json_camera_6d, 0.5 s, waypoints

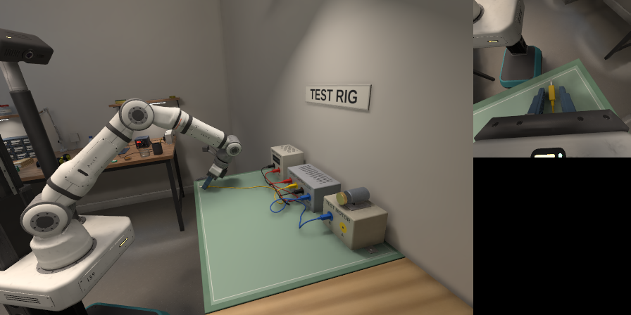R -139 122 981, -54 76 36, 14 -34 93, 28. Camera 442, -9 -94 -33
{"arm": {"position": [-0.139, 0.122, 0.981], "rotation": [-0.832, -0.550, -0.078, 0.136, -0.338, 0.931], "gripper": 0.028}}

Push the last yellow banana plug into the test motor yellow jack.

{"arm": {"position": [-0.139, 0.122, 0.980], "rotation": [-0.832, -0.549, -0.077, 0.137, -0.338, 0.931], "gripper": 0.000}}
